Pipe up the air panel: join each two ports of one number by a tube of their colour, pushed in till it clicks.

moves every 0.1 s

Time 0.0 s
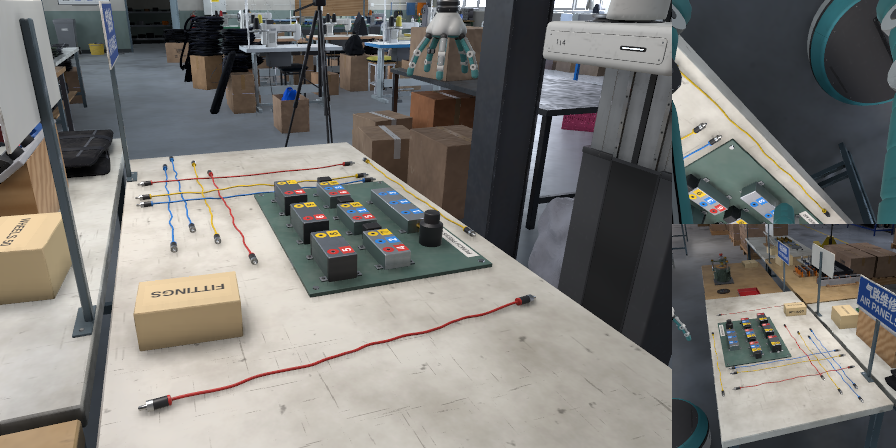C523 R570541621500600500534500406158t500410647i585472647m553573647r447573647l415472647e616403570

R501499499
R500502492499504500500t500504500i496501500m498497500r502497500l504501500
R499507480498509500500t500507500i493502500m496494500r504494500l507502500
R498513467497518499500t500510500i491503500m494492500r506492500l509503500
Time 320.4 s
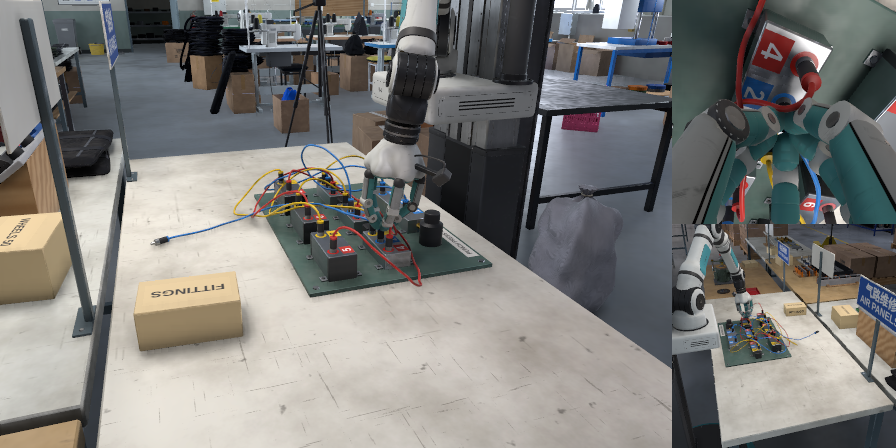C523 R519587465486599502403486519006t500490647i510497646m506510648r494510647l488497648e542450532

R500494501t500499500m499502500r504497497l502500499
R500494501t500495500i501499498m501505500r502499497l498499499
R500496501t500492500i506497500m504509499r500503497l495498499
Rt500490500i510496501m507512499r497507497l492497499
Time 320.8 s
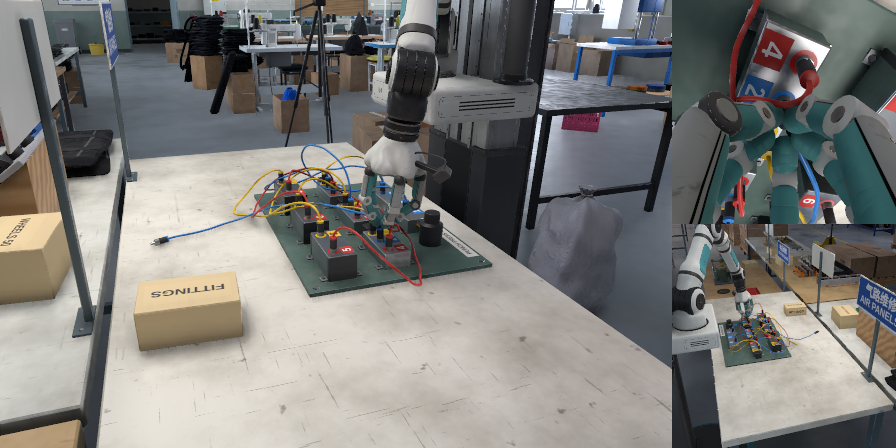C523 R519586465486599503403486519014t500484647i513496645m508513646r492512646l485495646e542449533

Rt500488500i512496502m510516500r494510497l490496500
R500497501t500485500i513496501m511515499r491514498l489496500
Rt500483499i512496500m508508500r490512501l488496500
Rt500481499i512496500m506505501r491510503l488496501
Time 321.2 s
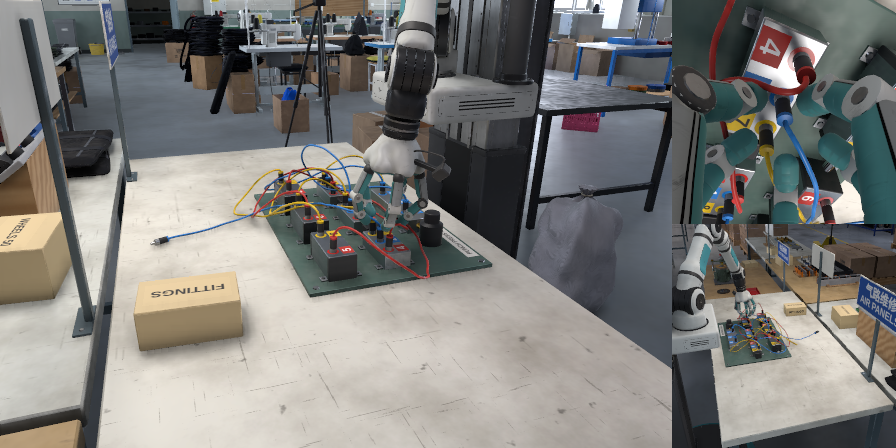C523 R519585465486599503403486519049t500467646i527491646m519528646r483525644l473491646e542449533

Rt500485499i509497500
Rm502501500l495499500
Rt500501500i492502498m496494498r503494498l508503497
Rt500520495i473508488m485478488r515479488l527509487
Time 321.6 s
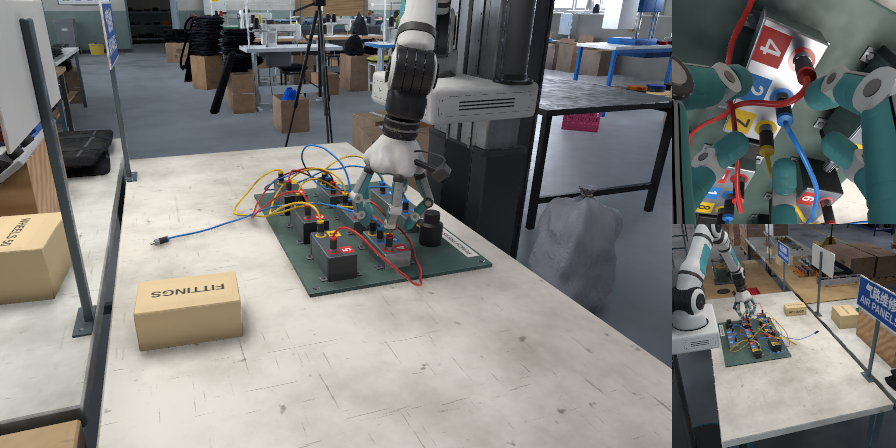C523 R519585465486599503403486519055t500458645i530491646m519526646r481526645l471491645e542449533

Rt500535486i458512472m475465473r525466473l542513472
Rt500494502i510496502m505507503r495507503l490497503
Rt500485506l475492511
Rt500484508
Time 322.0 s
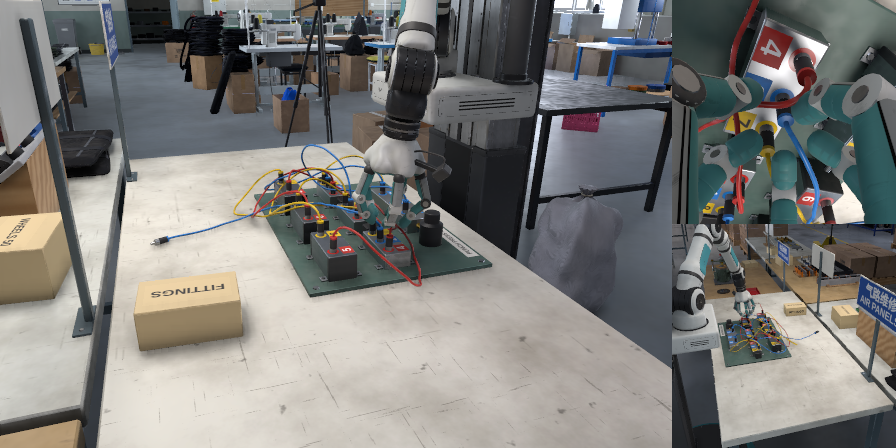C523 R519585465486599503403486519047t500463645i526492644m517523645r483523645l474491645e542449533

Rt500499502i515496505m507509503
R500497501t500502501i510496503m502503501
R501492501
R501478501i506497501
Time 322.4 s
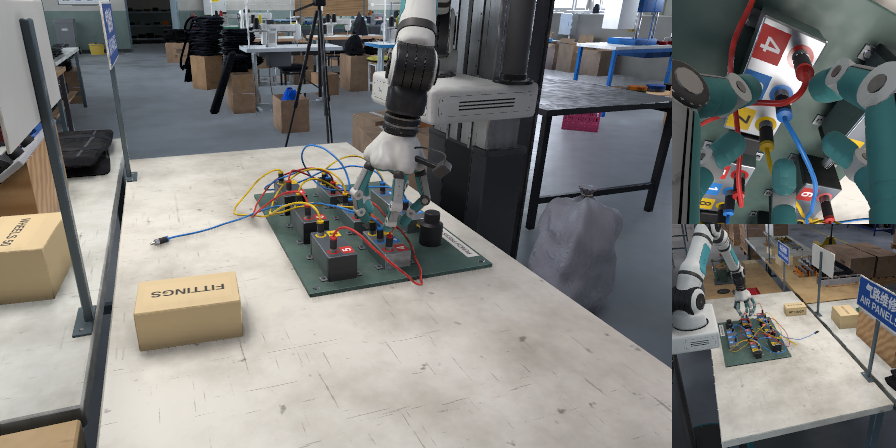C523 R519583465486599503403486519055t500464647i537488647m521529647r479528647l466489647e542448534

R500464501i499500500
R500458502i497501500
R500461502i496501499
R501475501
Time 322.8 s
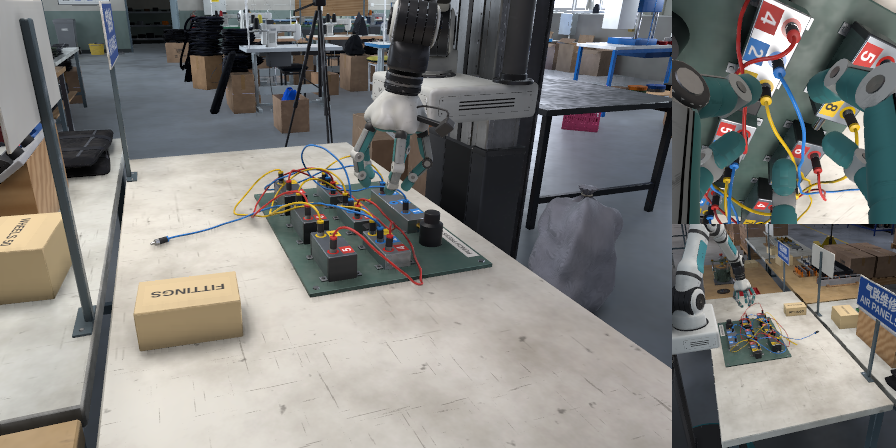C523 R519566465486599502403486519055t500464647i535489647m521529647r479529647l466489647e544441542

R501490501
R500498501
hold
R500500501
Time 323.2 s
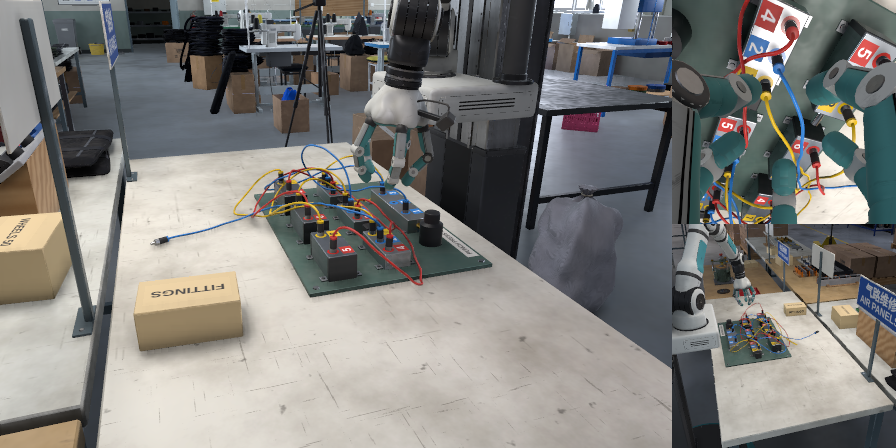C523 R519565465486599503403486519055t500464647i534489646m521529647r479529647l466489647e544440543

B499502500
B495507500
B491513500
B487518500
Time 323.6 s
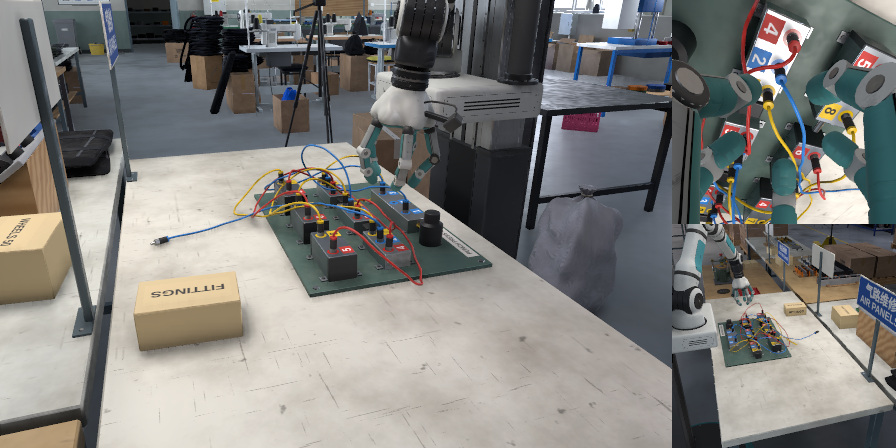C523 R523565462486599503403486519055t500464647i534489646m521529647r479529647l466489647e547440541

B484523500
B481527500
B479531500
B477535500
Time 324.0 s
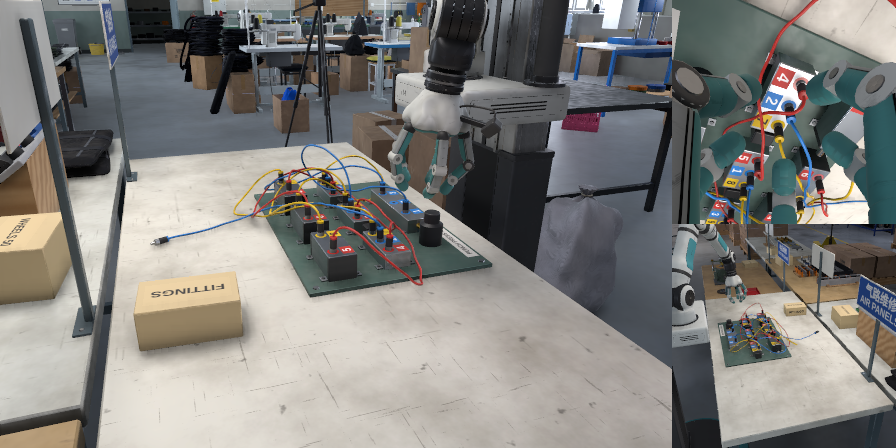C523 R536565454486599503403486519055t500464647i534489646m521529647r479529647l466489647e558441533

B475537501
B473539501
B472540500
B472540500
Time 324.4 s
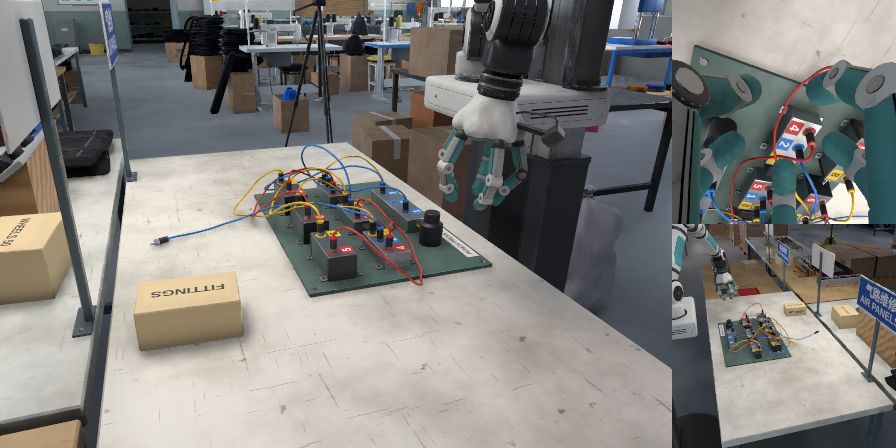C523 R553565441486599503403486519055t500464647i534489646m521529647r479529647l466489647e575440520

B473539500
B474538500
B475536500
B477534500
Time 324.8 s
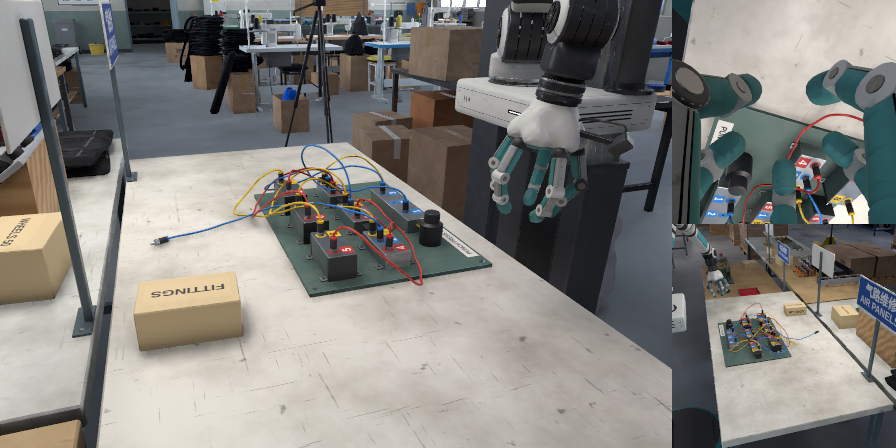C523 R570565429486599503403486519055t500464647i534489646m521529647r479529647l466489647e592440509

B480530500
B483526501
B485521501
B489516500
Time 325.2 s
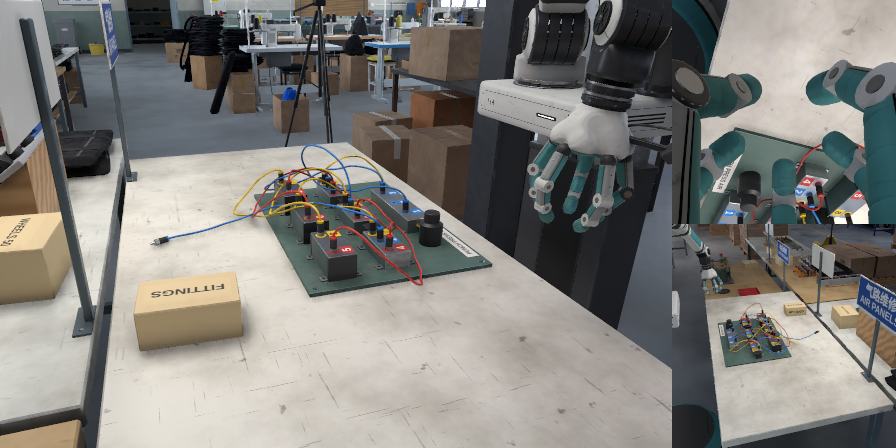C523 R581565422486599503403486519055t500464647i534489646m521529647r479529647l466489647e604440500

B493510500
B497505500
hold
hold
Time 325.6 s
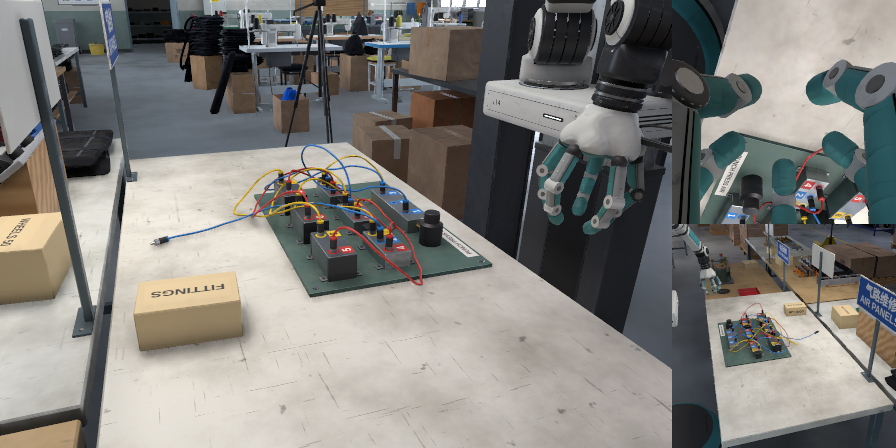C523 R582565421486599503403486519055t500464647i534489646m521529647r479529647l466489647e607440498

hold
hold
R488499506499503501500
R474498513498506501500
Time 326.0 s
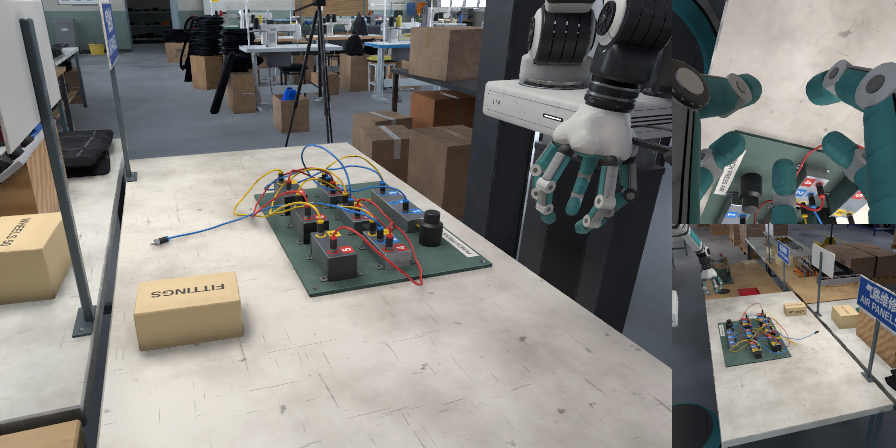C523 R579565422486599502404485522055t500464647i534489646m521529647r479529647l466489647e606440499

R459498520496509501500
R449498524494513503500
R444499527493516503500
R444498527492518503500
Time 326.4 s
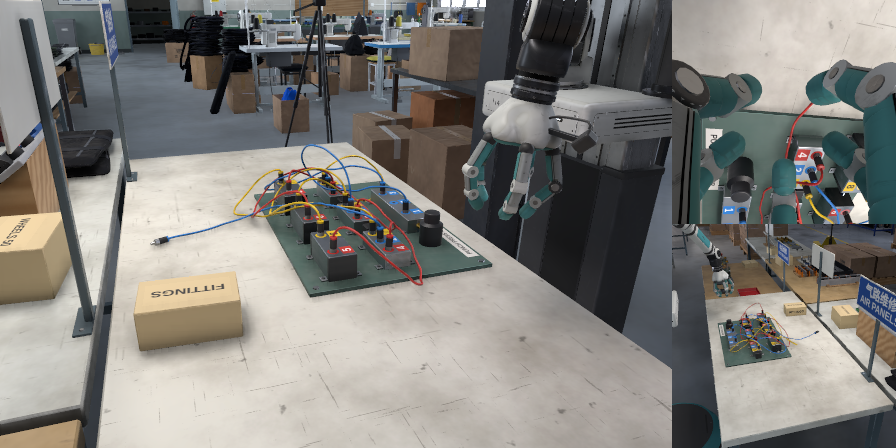C523 R555565432483598496411486543055t500464647i534489646m521529647r479529647l466489647e599438505

R444498527492520503500
R444498527491521503500
R444498527490523503500
R444499528489524503500
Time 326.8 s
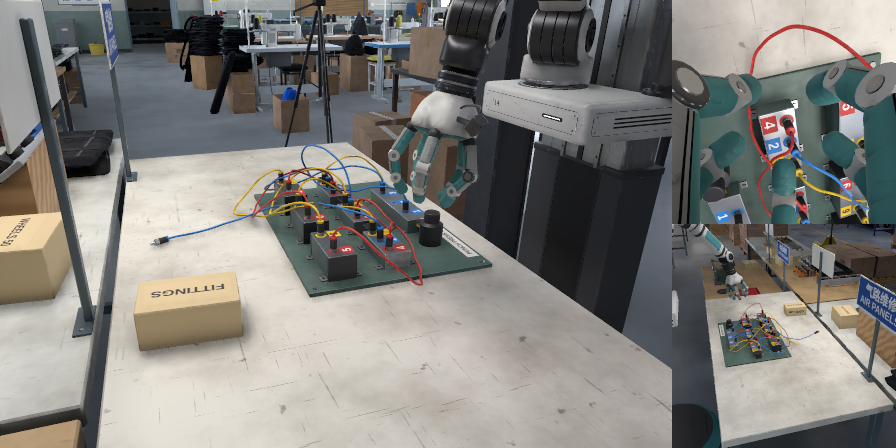C523 R530564443477597489431492572055t500464647i534489646m521529647r479529647l466489647e591437511

R444499527488524502500
R444499527487524501500
R444499527486524501500
R444499527486525500500
